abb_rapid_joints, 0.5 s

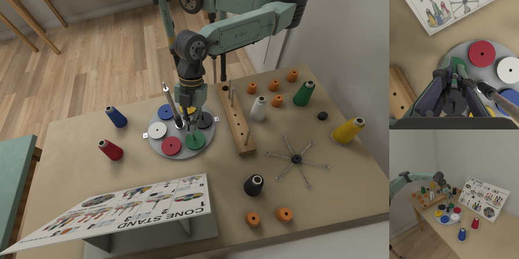R joints -48 92 79 118 99 80 139, 729 -131 123, 36 -21 -91, -50 -86 0, 7. Torso joints 601. Base. Camera 1045 -108 646, -50 -2 -87, 18 97 -13
MoveAbsJ [-48.1,92.1,79.1,118.5,99.3,79.9,139.0], vmax, fine, tool0;
g_MoveTo 6.7;
Set_torso [600.8];
Set_base [0.0,0.0,0.0];

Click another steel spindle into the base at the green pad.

MoveAbsJ [-48.2,91.6,79.9,118.9,100.2,79.4,138.7], vmax, fine, tool0;
g_MoveTo 0.0;
Set_base [-0.1,-0.1,0.0];
